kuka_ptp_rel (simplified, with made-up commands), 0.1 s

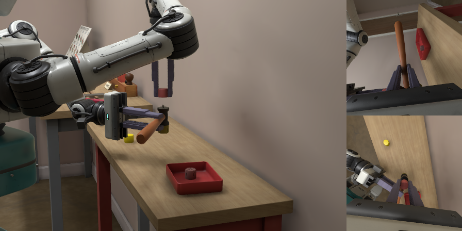R joints 111 33 -88 81 -74 105 -164, 502 -186 191, 0 0 -100, 57 -82 0, 27. L joints 104 5 -135 96 -80 -44 92, 440 -218 123, 12 -99 0, 0 0 -100, 21. Torso joints 324. Base. Camera -563 -1091 442, 76 62 -22, 63 -77 0

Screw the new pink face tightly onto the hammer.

R: PTP_REL {A1 -0.21, A2 0.13, A3 -0.05, A4 0.19, A5 -0.14, A6 -0.21, A7 0.00}
R: GRIP(0.0)
L: GRIP(0.0)
